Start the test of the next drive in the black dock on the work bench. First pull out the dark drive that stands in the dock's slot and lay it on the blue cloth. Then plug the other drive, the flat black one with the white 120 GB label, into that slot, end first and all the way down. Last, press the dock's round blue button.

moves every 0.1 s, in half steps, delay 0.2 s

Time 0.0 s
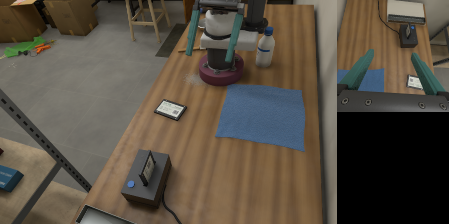C548 R509579359469572438409496541080

hold
R493498493500504500500
R480494483502512501500
R467492470503520502500
R455494458504528505500
R450498451504534505500
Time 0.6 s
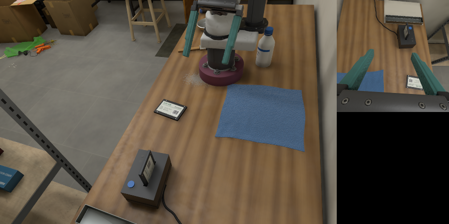C548 R506578357465573441411495546080

R451504449501536506500
R453508450499536506500
R458514451499536506500
R462518451499536506500
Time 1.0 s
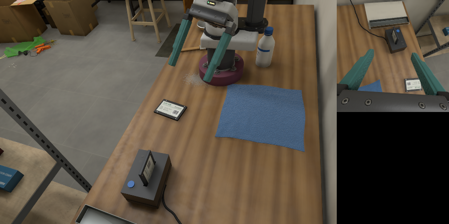C548 R496578346450573453425491566080

R468522450498536508500
R469528451495536509500
R472532454495536509500
R475534457495536509500
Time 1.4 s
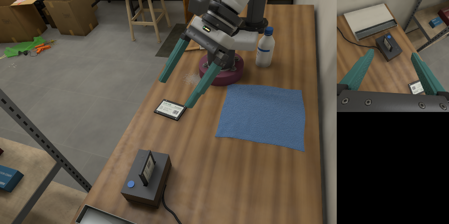C548 R488582336437571468446489583080

R478538459495536509500
R479542461492534509500
R480546467492534509500
R483550471493534507500
